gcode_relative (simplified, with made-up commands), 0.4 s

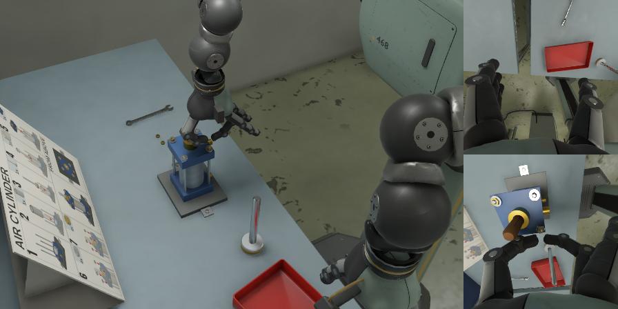R 488 -134 175, 0 1 -100, -100 6 0, 7, tips 0 -13 129, 23 102 129, 0 12 131, -23 101 131. L 536 401 341, 0 0 -100, 0 -100 0, 126, tips 0 76 145, 23 -74 147, 0 -74 147, -23 -74 147. Base. Camera 866 606 996, -35 -60 -72, -88 47 4

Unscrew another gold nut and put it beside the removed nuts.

T1 G91 G1 X-0.4 Y-1.6 Z-17.1 A-0.1 B0.1 C-2.5 S7.2
